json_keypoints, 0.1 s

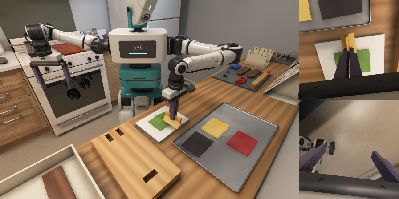R 316 -409 197, 0 0 -100, 0 -100 0, 128. L 419 184 82, 1 1 -100, 70 -72 0, 4. Base. Camera 1004 86 565, -84 -2 -55, -2 100 -1
{"right": {"points": [316.6, -409.2, 316.9, 316.4, -335.1, 197.0, 316.6, -483.1, 196.9]}, "left": {"points": [418.3, 183.5, 202.4, 427.5, 175.7, 82.5, 410.8, 192.9, 82.4]}, "base": [0.0, 0.0, 0.000]}

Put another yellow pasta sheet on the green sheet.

{"right": {"points": [316.5, -409.5, 317.2, 316.5, -335.4, 197.2, 316.6, -483.4, 197.2]}, "left": {"points": [394.9, 158.9, 202.0, 404.1, 149.3, 82.1, 385.7, 168.4, 82.0]}, "base": [-0.1, 0.0, 0.000]}
